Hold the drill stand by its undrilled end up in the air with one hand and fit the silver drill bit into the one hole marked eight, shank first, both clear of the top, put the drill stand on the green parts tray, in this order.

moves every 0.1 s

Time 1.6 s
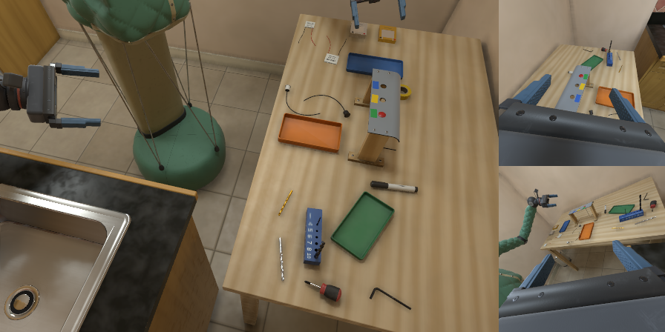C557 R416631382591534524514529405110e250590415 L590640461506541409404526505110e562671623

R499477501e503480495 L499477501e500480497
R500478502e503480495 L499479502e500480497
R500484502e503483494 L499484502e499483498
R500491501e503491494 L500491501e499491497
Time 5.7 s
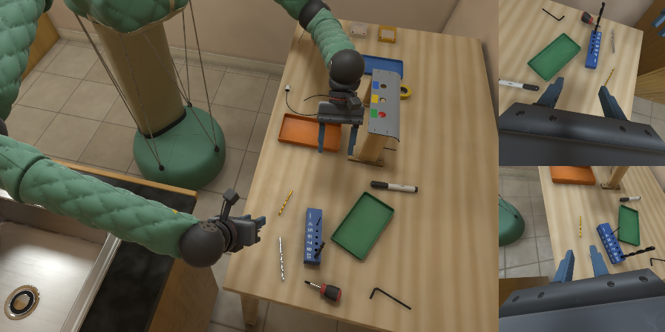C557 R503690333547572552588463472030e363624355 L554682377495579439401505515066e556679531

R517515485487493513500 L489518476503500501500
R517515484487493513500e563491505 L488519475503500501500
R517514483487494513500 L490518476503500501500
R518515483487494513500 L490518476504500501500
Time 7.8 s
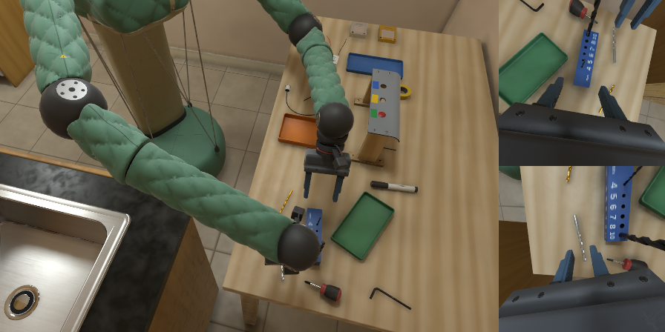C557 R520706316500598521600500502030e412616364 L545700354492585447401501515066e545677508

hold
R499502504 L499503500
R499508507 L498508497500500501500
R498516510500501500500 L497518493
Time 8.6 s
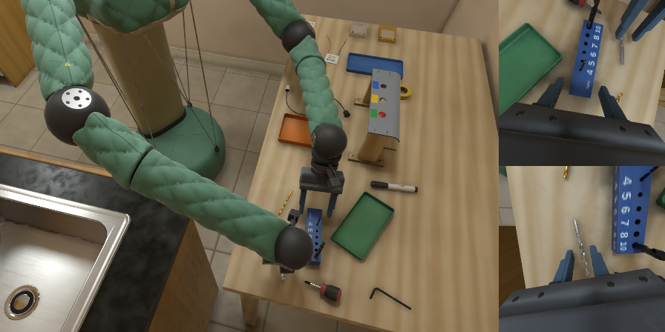C557 R520718319500598521600500501030e412621365 L543714348492585448401499515066e539681504

R500511503 L500516500
R500506503 L500510501
R499502502 L500505501
R499500501 L500501501
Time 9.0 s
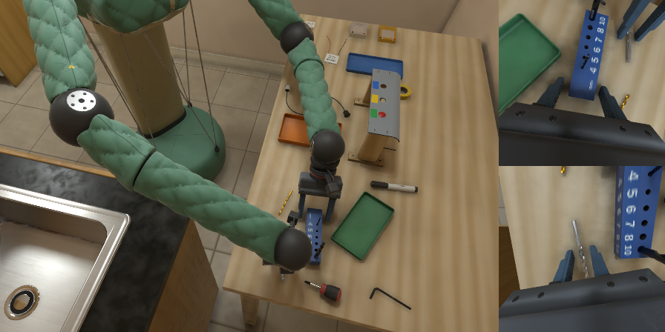C557 R520721320500598521600500501030e412624365 L544719348492585448401500515066e538682504

hold
hold
hold
R499499501499501500470 L500498501500500500460
L500498501500500500460
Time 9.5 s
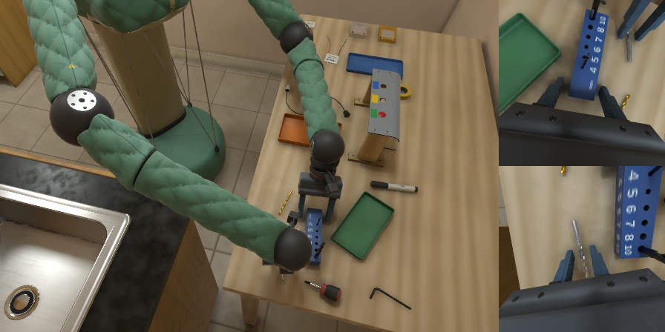C557 R520721320500598521600500501030e412624365 L544719348492585448401500514061e538682504

L500498501500500500460
L500498502500500500460
L500498502500500500490
L500498502500500500490
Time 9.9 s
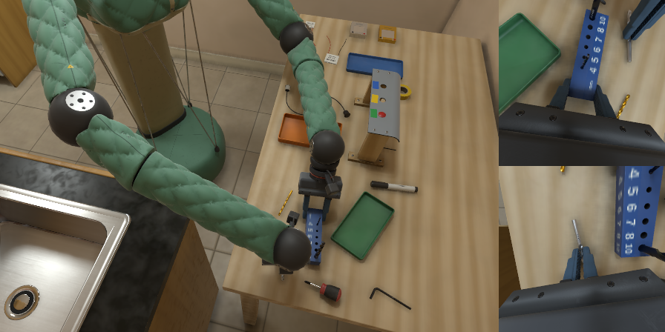C557 R519721320500598521600500500007e412624365 L544719348492585448401500514042e538682504

L500498501500500500490
hold
hold
hold
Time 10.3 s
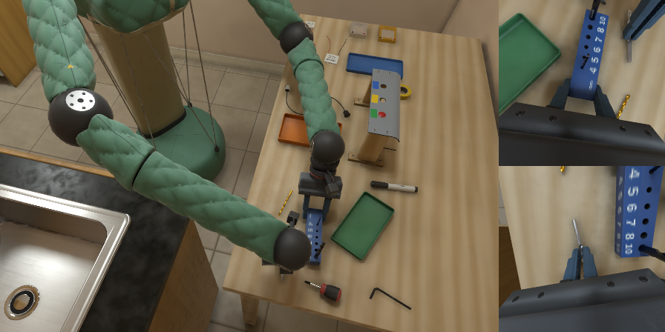C557 R519721320500598521600500500007e412624365 L544719348492585448401500515042e538682503

hold
R500495502498499500500 L500497502
R500489501496499499500 L500494502
R500479500493499499500 L499490502500501500500
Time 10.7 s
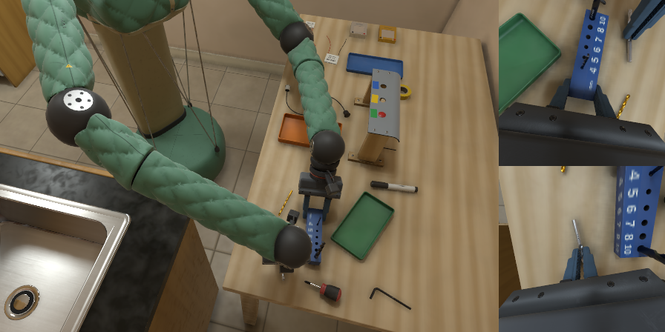C557 R520719320500598518600499501007e411622364 L544719348492585448401500515042e538682504

R499470499489499499500e499479498 L499485501
R500468504486499499500 L500482501499502500500
R501468507484499498500 L501480503499503500500
R501474513483498498500 L502481504499505500500
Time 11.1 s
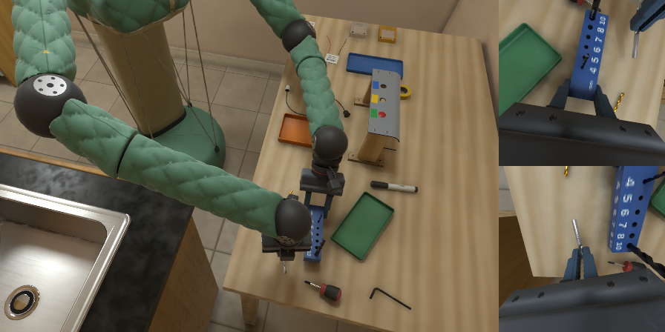C557 R520708320502600500600498503007e404609361 L544713348491585449402500517042e540679503

R502477517481498498500 L503483504499507501500
R503478519480498499500 L506486505499509501500
R503478520481498499500 L508487507499510500500
R503477520481497498500 L508488508499511500500
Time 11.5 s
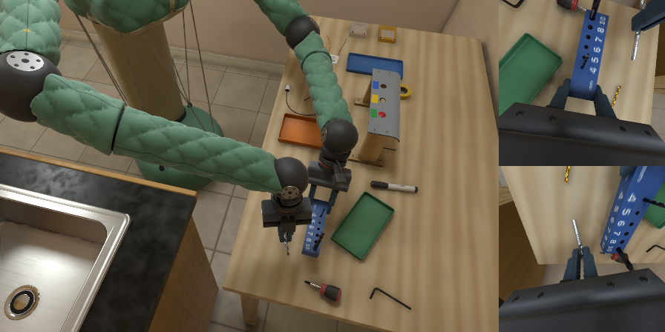C557 R521699327505596473600497507007e401595360 L546708350484585450404499529042e543676504

R502477520480497498500 L507488509499512500500
R502476520480498498500 L507489509499512501500e500493492
R502477520481498498500 L508489508499512501500e499493491
R503477520481498498500 L508489508499512500500
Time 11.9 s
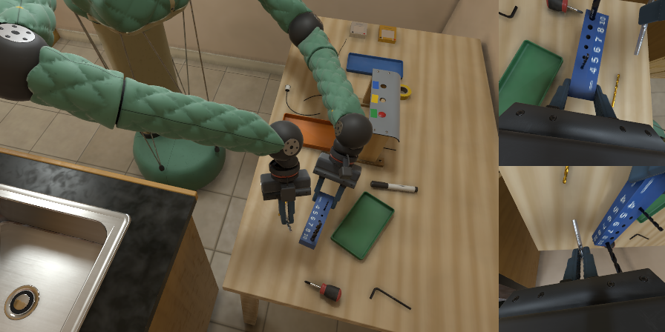C557 R522691334509586450599496511007e403584361 L548705353476585453410499544042e545674504

R503477520480498498500 L508488508499512500500
R503476521480498499500e517501506 L509488509499512500500
R502475521480498499500e515509504 L509489509499512500500
R502478519481498498500e518505506 L507490508499511500500
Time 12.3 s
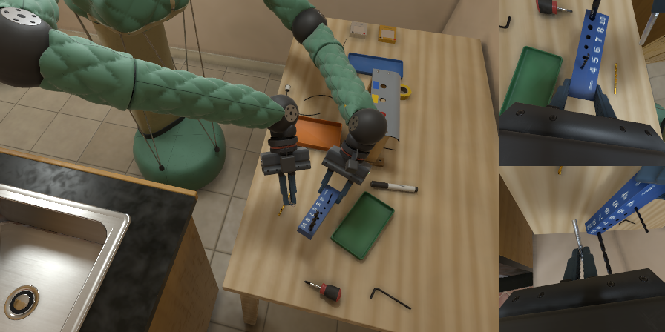C557 R523681343513567427599498516007e406581363 L552701356468585458420500561042e547670503

R505478517481498498500 L506490506499510501500
R507482512483498498500 L505492506500507501500
R510486507483499498500 L504493505500506501500
R513491501485499499500 L502495504
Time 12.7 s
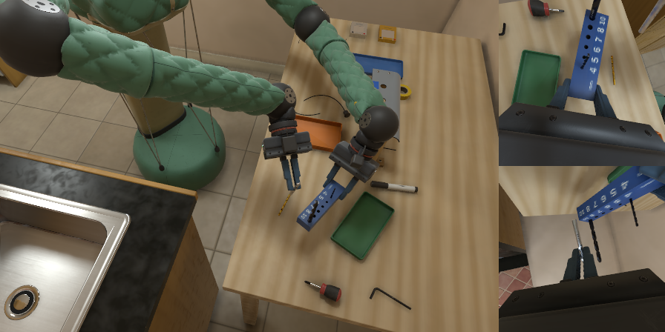C557 R526674347518545413598499519007e415578367 L555698358463585463428499570042e549667502

R515496496487499499500 L501496502499502500500
R518499490488498499500
R519502487489498499500 L500497501
R518502486491499499500
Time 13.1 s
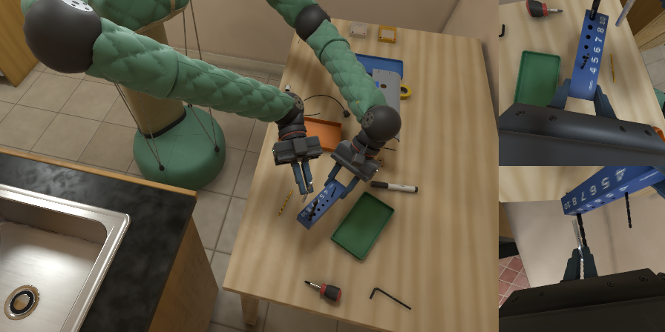C557 R534674343520529406598501521007e424580371 L555698358462585463430500571042e549666502

R516503488492499499500
R511501492494499499500
R506500496
R502499498499500500500
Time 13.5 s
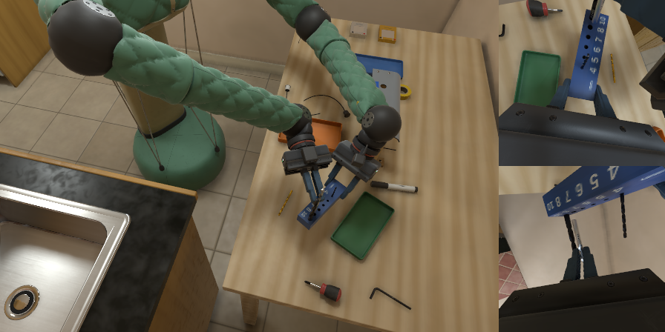C557 R539675339521521404598502522007e429584373 L555698358462585463430500571042e549667503

R500498500499500500500
hold
R499499501
hold
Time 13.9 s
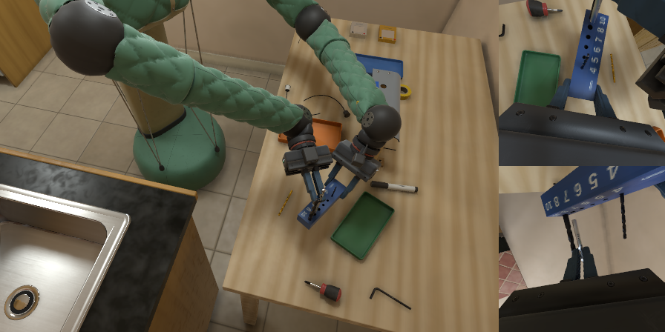C557 R539675339521520404598502522007e430584374 L555698358462585463430500571042e549667503

hold
hold
R498499500
L498497501
hold
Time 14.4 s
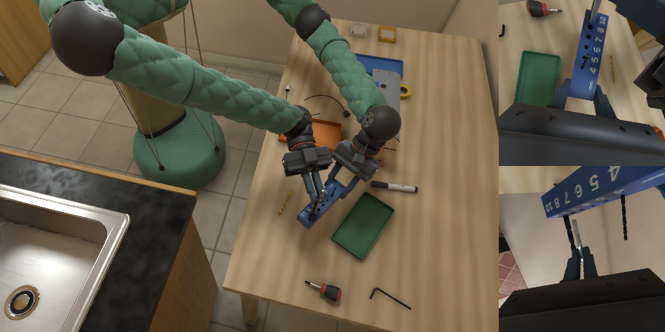C557 R539676339521520404598502522007e429584374 L555698358462585463430500571042e549667503

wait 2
R499499501
R499500501
R500501501
R500503501500500499500
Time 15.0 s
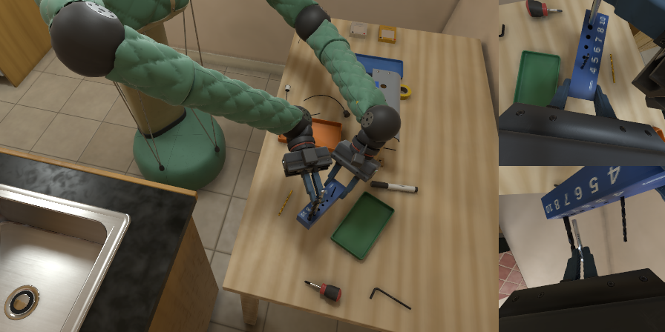C557 R539676339521520404598502522007e430584374 L555698358462585463430500571042e549667503

R500503502
R499502501
R499501501
R499501501
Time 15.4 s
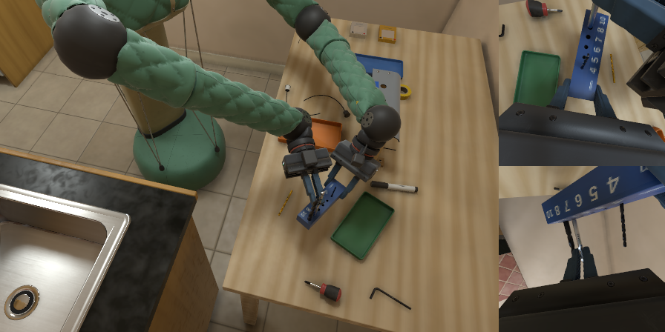C557 R539678339521520404598501522007e430586374 L555698358462585463430500571042e549667503

R499501501
hold
R499500501 L499496500
L499496500499501501500
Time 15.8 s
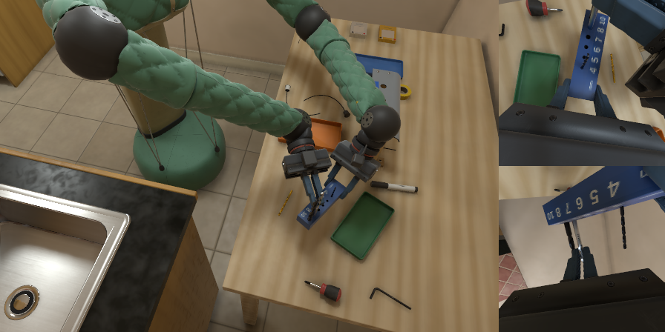C557 R539679339521520404598501522007e430586374 L555698358463585463429500571042e549666502

hold
hold
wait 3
R500497501
hold
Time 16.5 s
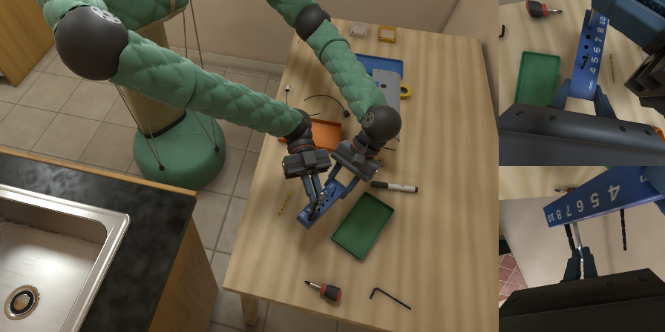C557 R539679339521520404598502522007e430586374 L555698358462585463430499571042e549666502

hold
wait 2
R499499501
R499500501
R499502501
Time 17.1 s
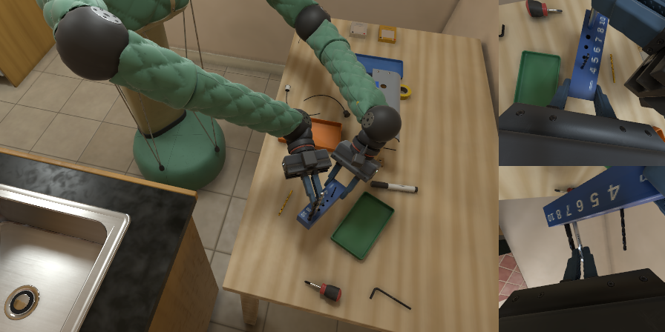C557 R539679339521520404598502522007e430587374 L555698358462585463430499571042e549666502

R499503501
R499503501
R500503501
R500504501500500500500
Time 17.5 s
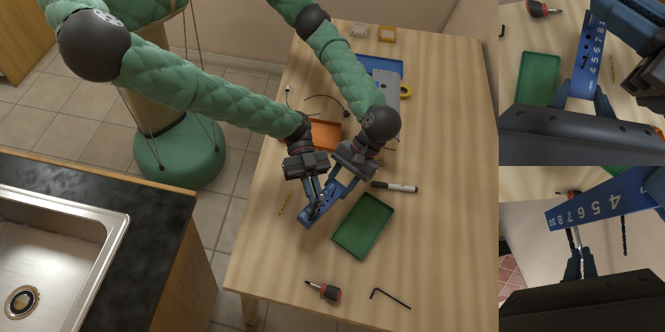C557 R539681339521520404598502522007e431588374 L555698358462585463430499571042e549666502

R499497501 L499497502
hold
hold
hold
hold
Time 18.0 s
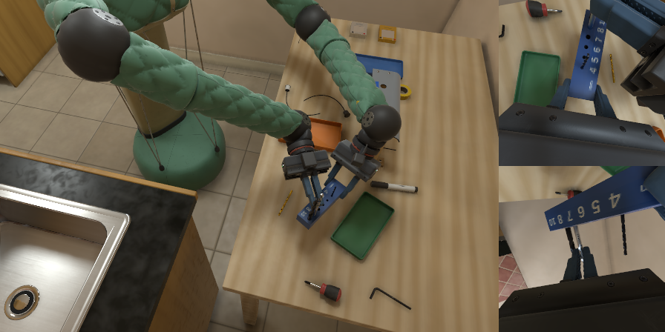C557 R539681339521520404598502522007e431587374 L555698358462585463430499571042e549667502

L499498501
hold
R499499501
R500499501
R500501501
R500503501
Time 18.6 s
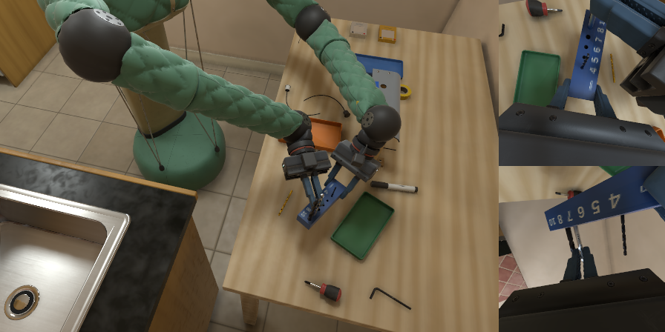C557 R539681339521520404598502522007e431588374 L555698358462585463430499571042e549667503

R499504501
R499504501
R499497501 L499496501499500501500
R499495501
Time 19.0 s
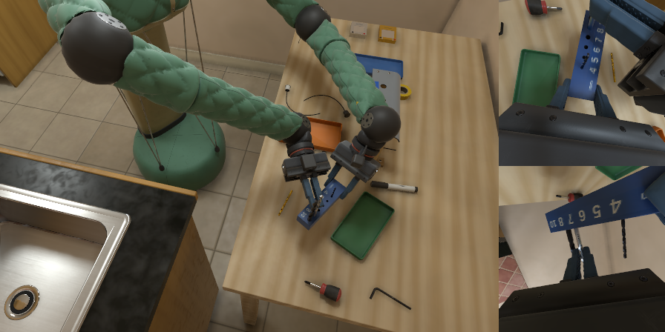C557 R539682339521520404598502521007e431589374 L555698359462585464430499571042e549666502

hold
hold
L499498501
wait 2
R499498500
hold
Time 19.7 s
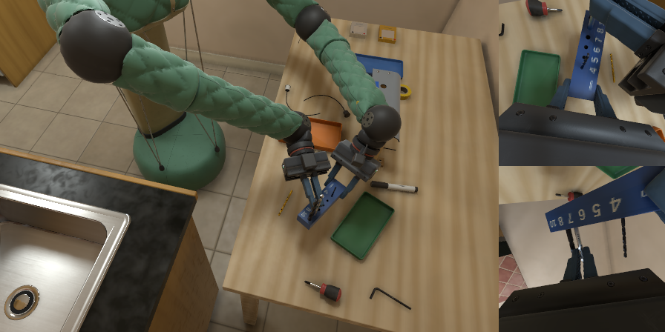C557 R539682339521520404598502522007e431588374 L555698359462585463429499571042e549667503

R498498500501500499500
R498499500
R498500500501500499500
R499502500
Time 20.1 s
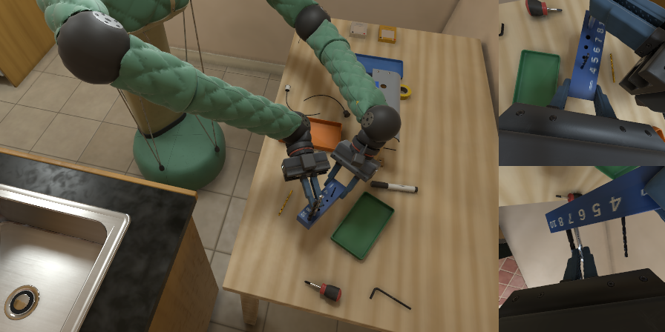C557 R539682339521522405598500522007e430588374 L555698359462585463429499571042e549667503

R499502501
R499502501
R499501501
R499501501
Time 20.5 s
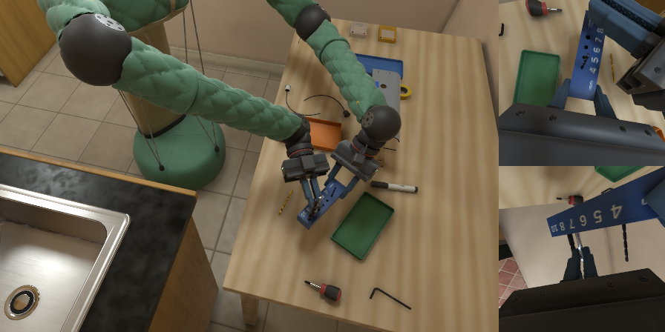C557 R539684339521522405598500522007e431590374 L555698359462585463430499571042e549667503

R499501501
R499501501
hold
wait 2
R499498500500500500510
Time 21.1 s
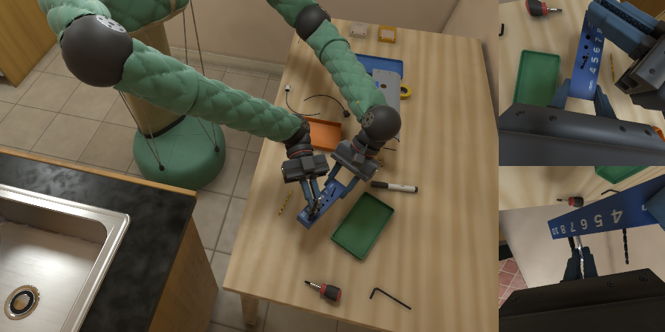C557 R539685339521522405598500522007e431590374 L555698359462585463430499571042e549667503

R499498500500500500507
hold
R499499501
hold
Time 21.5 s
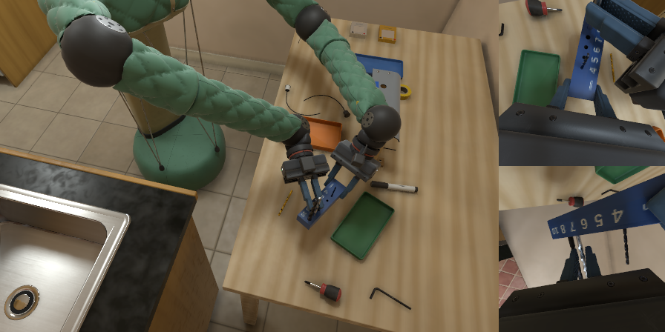C557 R539685339521522405598500522014e431590374 L555698359462585463430499571042e549667503

hold
R499498502
R498497504
R497497508
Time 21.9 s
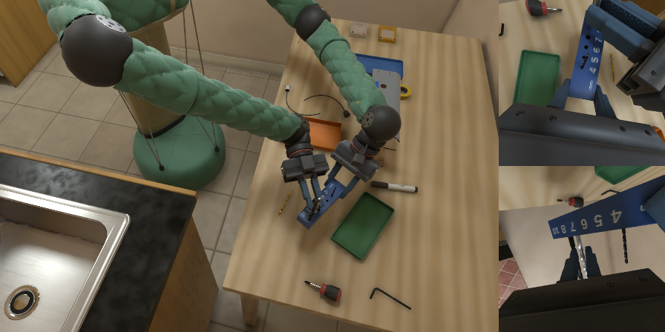C557 R539684340521522405598500522014e431590374 L555698359462585463430499571042e549667503

R496496512
R494495518
R491494525
R487493529 L502498501
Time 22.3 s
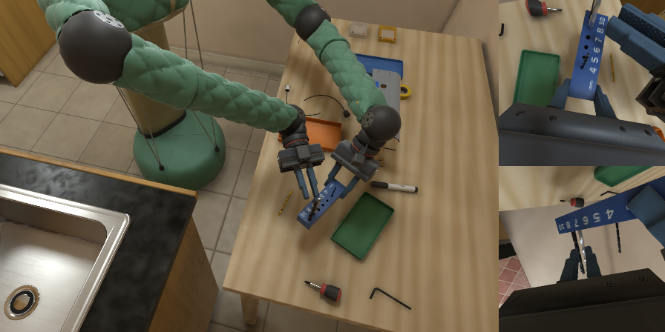C557 R537683346521522405598500522014e431588374 L555698359462585463430499571042e549667503

R484492533 L507498500
R485493530 L517499498
R489495521 L528501495
R494496511 L537504493499499500500
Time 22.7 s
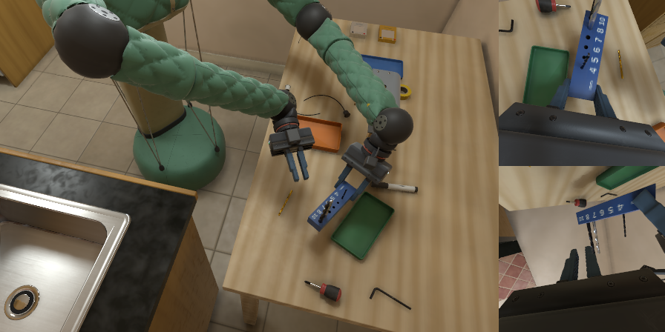C557 R531681358521522405598500522014e430586374 L564699357462585463430499571042e549664500

L544505492
L544505492499499500500
L540506494
R498498501 L530509497499499500500
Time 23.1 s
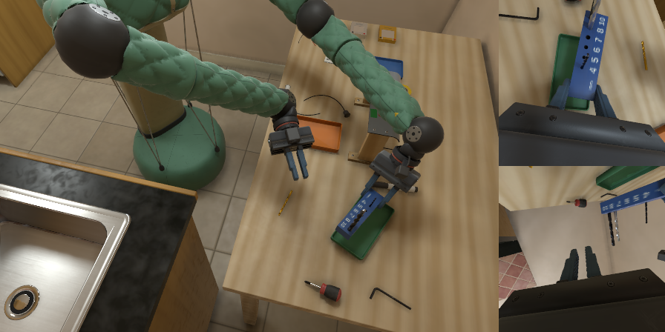C557 R531681359521522405598500522014e430585374 L582703353462585463429499570042e547654490

L518513499
L509517501
L502517503
L499515504
